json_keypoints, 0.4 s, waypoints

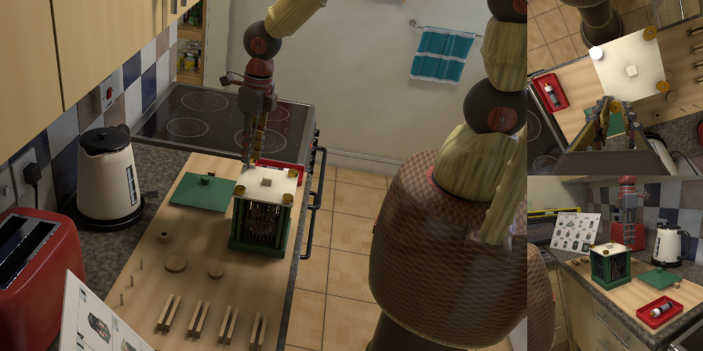R 527 110 1128, 1 1 -100, 2 100 1, 22. Camera 115 1074 1738, 30 -79 -54, -90 -42 11
{"arm": {"points": [526.6, 109.1, 1248.1, 527.1, 88.7, 1128.0, 527.8, 130.7, 1128.3]}}

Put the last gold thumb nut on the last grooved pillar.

{"arm": {"points": [524.3, 108.9, 1238.1, 525.2, 92.9, 1118.2, 526.1, 124.9, 1118.2]}}
